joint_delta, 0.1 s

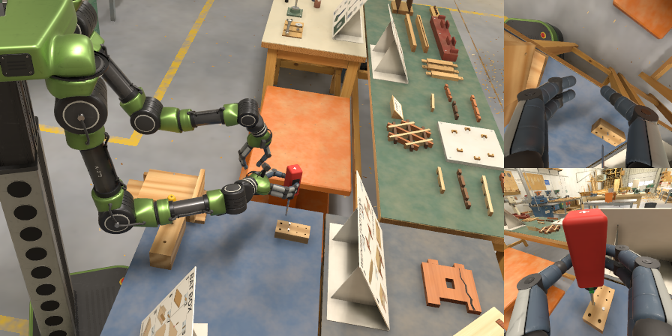R joints 4 2 95 73 -48 23, 699 -177 1016, 99 2 -16, 2 -100 1, 35, tips 0 -26 144, 12 27 146, -12 26 146. L joints -19 28 77 -11 -75 -161, 644 47 924, -14 2 -99, 99 1 -14, 36, tips 0 27 145, 12 -26 146, -12 -26 147. Torso joints 677. Base. Camera 104 -1306 2108, 29 72 -64, 95 -30 9

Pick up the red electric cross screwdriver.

R468514455496598489485t500531487i500472489m500471488 L500499501500499500499t500500500i500501500m500501500
